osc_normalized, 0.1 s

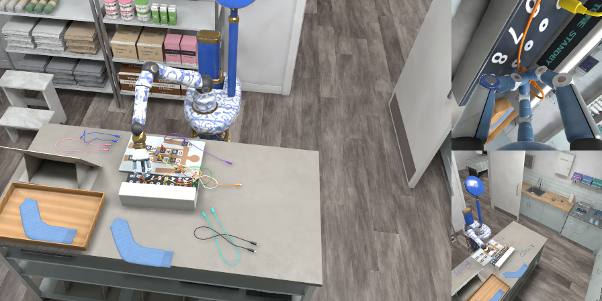R 651 -234 88, 70 18 -69, 68 16 72, 0, tips 0 -5 142, 10 1 144, -10 1 144. Base. Camera 1857 306 1796, -64 -6 -76, -11 99 1

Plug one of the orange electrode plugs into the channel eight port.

[0.001, -0.002, -0.003, 0.000, 0.000, 0.000, 0.76, 0.000, 0.000, 0.000, 0.000, 0.000, 0.000, 0.000, 0.000, 0.000, 0.000, 0.000, 0.000]
